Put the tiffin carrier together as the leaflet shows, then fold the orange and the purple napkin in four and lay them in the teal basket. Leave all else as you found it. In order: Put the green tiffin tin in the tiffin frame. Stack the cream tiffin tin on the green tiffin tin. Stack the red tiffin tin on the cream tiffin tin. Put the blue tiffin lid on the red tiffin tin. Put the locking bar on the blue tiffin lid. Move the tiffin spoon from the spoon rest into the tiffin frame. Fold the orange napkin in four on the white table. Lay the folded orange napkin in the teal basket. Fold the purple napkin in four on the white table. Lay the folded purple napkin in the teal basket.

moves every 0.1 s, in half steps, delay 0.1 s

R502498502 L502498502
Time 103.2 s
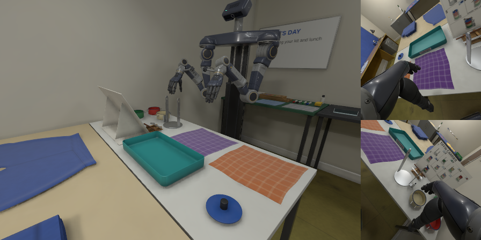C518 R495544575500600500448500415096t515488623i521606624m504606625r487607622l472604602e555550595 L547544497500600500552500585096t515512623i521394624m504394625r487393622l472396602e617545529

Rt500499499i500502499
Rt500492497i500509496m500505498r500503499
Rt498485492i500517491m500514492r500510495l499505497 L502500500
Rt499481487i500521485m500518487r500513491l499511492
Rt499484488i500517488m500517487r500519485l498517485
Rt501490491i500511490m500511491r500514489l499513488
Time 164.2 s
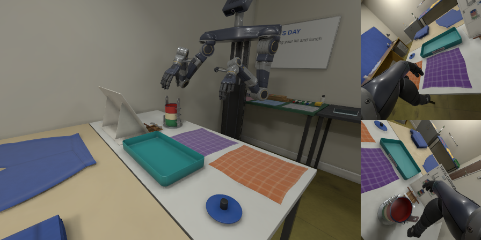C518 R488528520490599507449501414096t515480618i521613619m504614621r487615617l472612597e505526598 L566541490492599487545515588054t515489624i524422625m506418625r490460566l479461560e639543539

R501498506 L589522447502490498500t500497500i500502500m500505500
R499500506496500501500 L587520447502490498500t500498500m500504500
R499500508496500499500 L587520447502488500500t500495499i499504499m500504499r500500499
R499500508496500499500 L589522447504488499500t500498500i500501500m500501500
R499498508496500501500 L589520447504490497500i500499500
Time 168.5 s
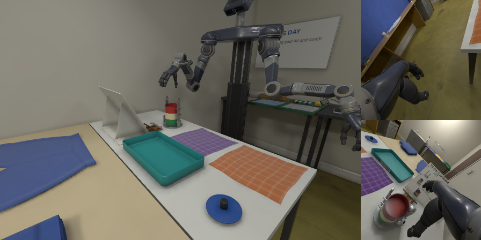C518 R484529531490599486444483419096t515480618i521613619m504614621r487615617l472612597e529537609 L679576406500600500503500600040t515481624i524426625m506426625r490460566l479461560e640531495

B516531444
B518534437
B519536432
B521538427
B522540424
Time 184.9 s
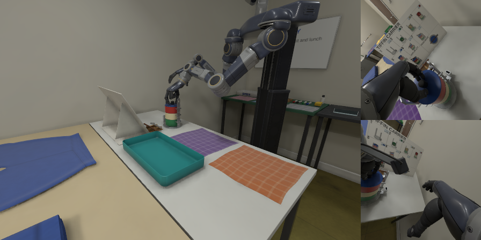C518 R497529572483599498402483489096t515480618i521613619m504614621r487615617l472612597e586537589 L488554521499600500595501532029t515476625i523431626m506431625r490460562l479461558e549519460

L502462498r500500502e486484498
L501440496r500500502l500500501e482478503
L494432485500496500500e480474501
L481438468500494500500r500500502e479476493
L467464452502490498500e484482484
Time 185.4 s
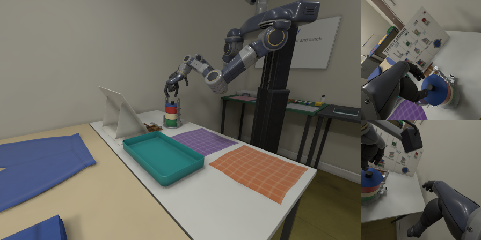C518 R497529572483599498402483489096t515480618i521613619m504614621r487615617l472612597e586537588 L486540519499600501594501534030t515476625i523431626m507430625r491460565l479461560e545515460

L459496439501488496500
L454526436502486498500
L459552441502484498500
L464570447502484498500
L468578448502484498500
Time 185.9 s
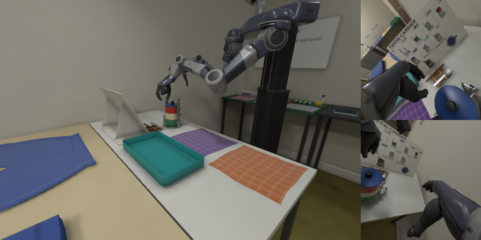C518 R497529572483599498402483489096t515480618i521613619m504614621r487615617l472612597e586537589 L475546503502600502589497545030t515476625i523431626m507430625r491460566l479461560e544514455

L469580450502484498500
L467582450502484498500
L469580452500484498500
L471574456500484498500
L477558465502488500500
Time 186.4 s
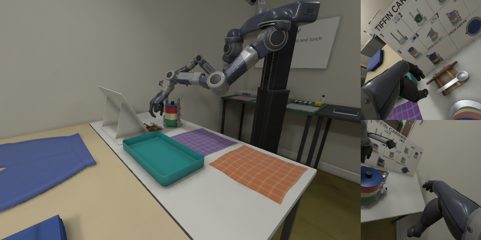C518 R497529572483599498402483489096t515480618i521613619m504614621r487615617l472612597e586537589 L465569490505600503581494558030t515476625i523431626m507430625r491460566l479461560e547517454

L484540476502492500500
L492522485
hold
hold
hold
hold
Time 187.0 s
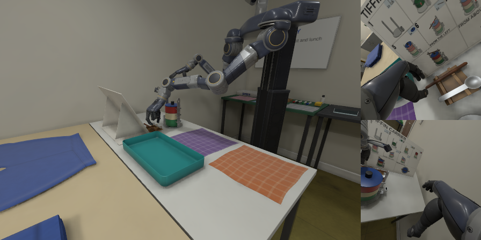C518 R497529572483599498402483489096t515480618i521613619m504614621r487615617l472612597e586537589 L462576486506600504578493562030t515476625i523431626m507430625r491460566l479461560e546516456

L502504498
L502512498e494494503
L502522500e495494505
L502528498
L502534500
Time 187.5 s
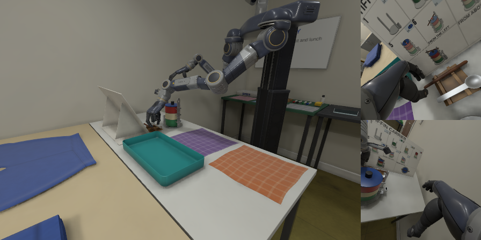C518 R497529572483599498402483489096t515480618i521613619m504614621r487615617l472612597e586537589 L462580486506600504578493562030t515476625i523431626m507430625r491460566l479461560e546515456

L504534497
L504526497
L502516498
L502506500
hold
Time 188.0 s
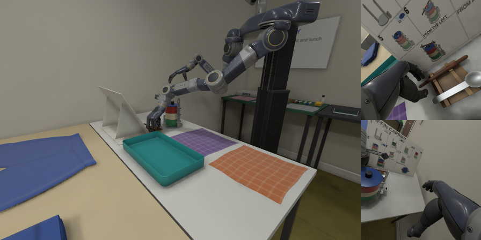C518 R497529572483599498402483489096t515480618i521613619m504614621r487615617l472612597e586537589 L462588485506600504578493562030t515476625i523431626m507430625r491460566l479461560e546515459

hold
hold
Lt500494500i500506500m500505500
L502500498
Lt500494500i500507500m500505500
Lt500495500i500507500m500506500
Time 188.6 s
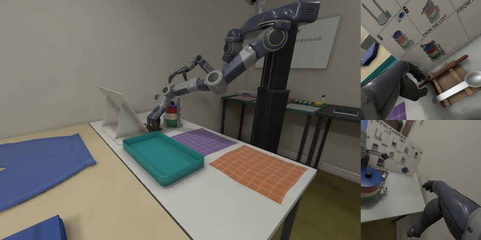C518 R497529572483599498402483489096t515480618i521613619m504614621r487615617l472612597e586537589 L462588485506600504578493562020t515471625i523437626m507435625r491460566l479461560e546515460

Lt500495500i500507500m500505500
Lt500495500i500507500m500506500
Lt500494500i500507500m500506500
Lt500499500i500502499m500506500
Lt500500499m500506499
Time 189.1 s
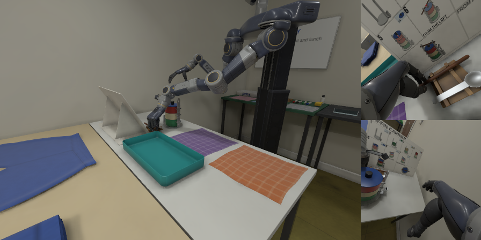C518 R497529572483599498402483489096t515480618i521613619m504614621r487615617l472612597e586537589 L462588486506600504578493562007t515466625i524444627m507443626r491460566l479461560e546515460

Lt501491498i499507498m499502499r500500499l500500499
Lt501485496i499509498m499502498r500500497l500500498
Lt501481494i498510497m499504497l501500497
Lm500506496r500500497
Lt502484495r499500497l501499497
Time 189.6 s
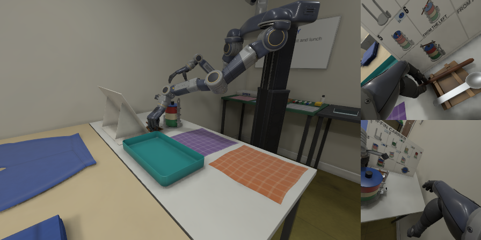C518 R497529572483599498402483489096t515480618i521613619m504614621r487615617l472612597e586537589 L462588486506600504578493562005t514465625i525446626m506444626r491460563l479461557e546515460

Lt503484495m499507497
Lr500500497l500500498
Ll500500498
L504492497r500499497l500500498
L504482497
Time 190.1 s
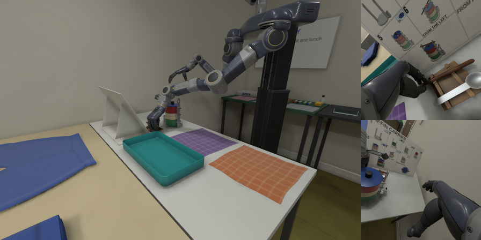C518 R497529572483599498402483489096t515480618i521613619m504614621r487615617l472612597e586537589 L462588486506600504578493562005t514465625i525446626m506444626r490460559l479460554e546515460

L507468495r500499498l500499498
L519454489500498500500
L538444480
L556438470500498500500t504484495i497510497r499499499l500499499
L572436463500498500500
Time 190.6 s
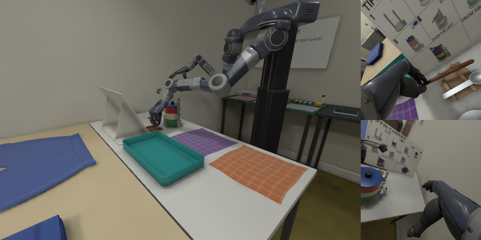C518 R497529572483599498402483489096t515480618i521613619m504614621r487615617l472612597e586537589 L467576483505600504577493563005t514465625i525446627m506444626r490459557l478459552e549519452

L579438460500496498500e547532449
L581438458500496498500r500499499e546528455
L581438458e547526465
L581440460500498498500e547524473
L581440462500496498500e544520480
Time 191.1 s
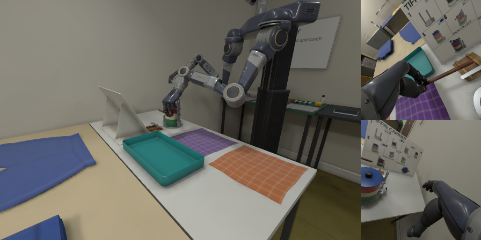C518 R497529572483599498402483489096t515480618i521613619m504614621r487615617l472612597e586537589 L488559472505600505576493565005t514465625i524447627m506444625r490458556l478458551e563529439

L583448474e539518488
L586460494500498498500e536518497
L576474511500498498500
L560488522
L548498527498498498500
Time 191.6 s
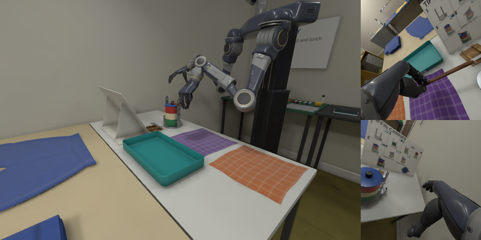C518 R497529572483599498402483489096t515480618i521613619m504614621r487615617l472612597e586537589 L509548469504600505574493567005t514465625i524447627m506444625r490457556l478458551e574534437

L543498532500498500500e524516537
L543498532e546528568
L544502528500498498500e556528577
L544504528e552520567
L536504525e541512549
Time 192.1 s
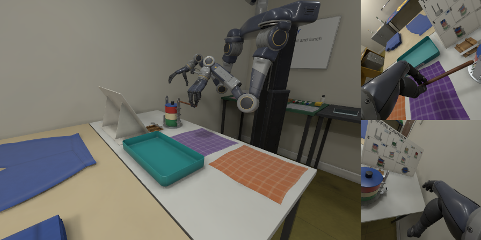C518 R497529572483599498402483489096t515480618i521613619m504614621r487615617l472612597e586537589 L521548477505600505573493568005t514465625i524447627m506444625r490457556l478458551e584540449

L523504519e524506529
L512504512e510502515
L505502505500498500500e503500506
L502500500
hold
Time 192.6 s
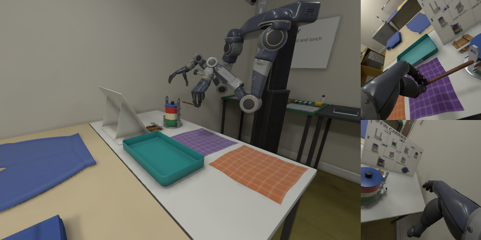C518 R497529572483599498402483489096t515480618i521613619m504614621r487615617l472612597e586537589 L525549481505600505572493569005t514465625i524447627m506444625r490457556l478458551e591542457

hold
L502498500
L500498500500496500500e502500512
L498498500500492500500e506500525
L498498502500492500500e506500529
L500498500500490500500e506500529
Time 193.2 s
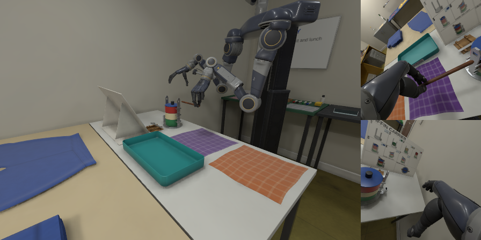C518 R497529572483599498402483489096t515480618i521613619m504614621r487615617l472612597e586537589 L525549481505600505569493572005t514465625i524447627m506444625r490457556l478458551e591541460

L500498500500490500500e506498527
L500498500498492500500e503498520
L502500498498494500500e502498512
L502500498e501500506
hold
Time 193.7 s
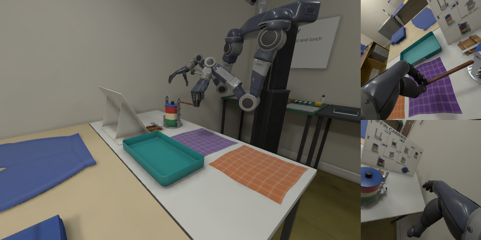C518 R497529572483599498402483489096t515480618i521613619m504614621r487615617l472612597e586537589 L524549482505600504564493577005t514465625i524447627m506444625r490457556l478458551e592541466

hold
L500498502
L499498504
L495498507502500502500
L490500512
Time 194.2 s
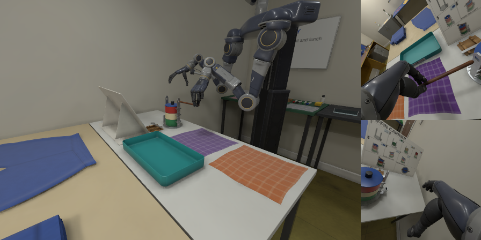C518 R497529572483599498402483489096t515480618i521613619m504614621r487615617l472612597e586537589 L523548483505600505564493577005t514465625i524447627m506444625r490457556l478458551e592541466

L484500516
L479498523
L472498530
L467500535
L461500540
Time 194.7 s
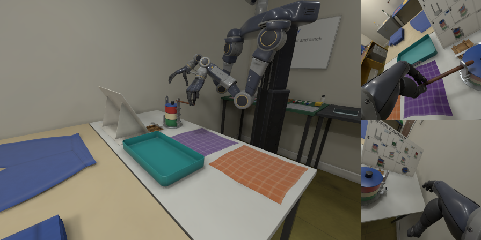C518 R497529572483599498402483489096t515480618i521613619m504614621r487615617l472612597e586537589 L517548489505600505564493577005t514465625i524447627m506444625r490457556l478458551e587539471

L460498542
L463498540
L467498535
L475498526
L486498516
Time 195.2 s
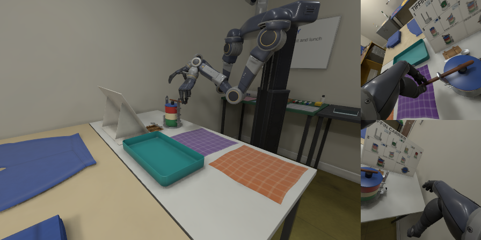C518 R497529572483599498402483489096t515480618i521613619m504614621r487615617l472612597e586537589 L506548500505600505564493577005t514465625i524447627m506444625r490457556l478458551e578534479

L495498507
hold
hold
L500500500
L498500502
L495498507
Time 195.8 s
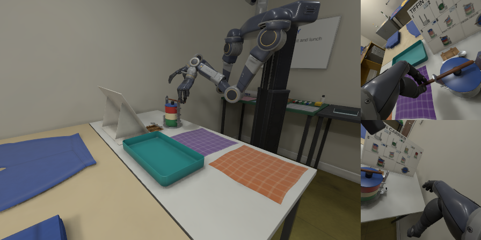C518 R497529572483599498402483489096t515480618i521613619m504614621r487615617l472612597e586537589 L505548502505600505564493577005t514465625i524447627m506444625r490457556l478458551e576533481

L491498509500500500500
L490498512
L490498512
L491498509500500500500
L497498505
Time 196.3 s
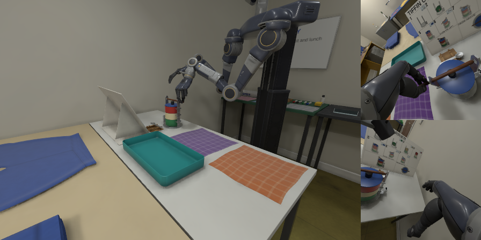C518 R497529572483599498402483489096t515480618i521613619m504614621r487615617l472612597e586537589 L502548505505600505564493577005t514465625i524447627m506444625r490457556l478458551e574531483

L500498500
hold
hold
L502500500t502491497i499505498m500503498
Lt500501500i500499500m500501500
Lt500501500i500498500m500498500
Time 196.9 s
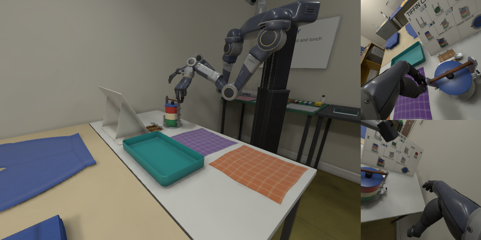C518 R497529572483599498402483489096t515480618i521613619m504614621r487615617l472612597e586537589 L501548506505600505564493577005t514466625i524447626m506444625r490457556l478458551e573530483

Lt500502500i500494501m500497500
Lt501502499i501492501m500495500
Lt501506499i500488499m500492500r500501502l500501501
Lt501504499i500488498m500495500r500502506l501503503
Lt501500500i500493498m500498500r500501505l500501504
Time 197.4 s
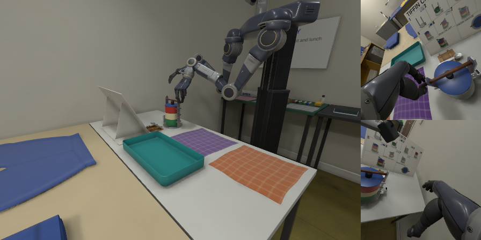C518 R497529572483599498402483489096t515480618i521613619m504614621r487615617l472612597e586537589 L501548506505600505564493577015t515470625i524441628m506438625r490458556l478459551e573530484

Lt500498500i500498499l500501503
Lt500498500i500502500r500500502l500499504
L505498493r500500502
L510498488t500499500r500500502
L518498483r500500502l500500501
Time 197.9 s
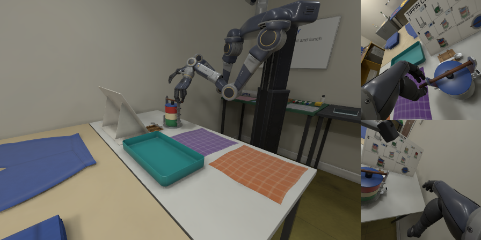C518 R497529572483599498402483489096t515480618i521613619m504614621r487615617l472612597e586537589 L501548506505600505564493577019t515470624i524436625m506436625r490459562l478460557e574531483

L527500476500502500500r500500502
L533500477500506500500r500500502
L534500485500510500500l501501501
L528500496500512500500r500501501
L519500505500512500500
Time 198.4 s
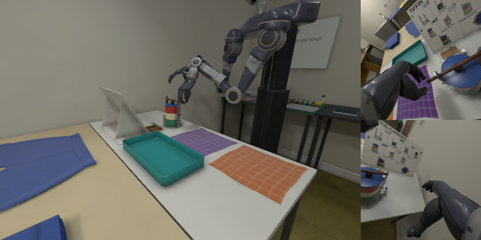C518 R497529572483599498402483489096t515480618i521613619m504614621r487615617l472612597e586537589 L508548501505600505567493574018t515470624i524437625m506436625r490459565l478460558e579535479

L508500513500510500500l500500501
L498500512500506500500
L492500511
L490500512
L491498509
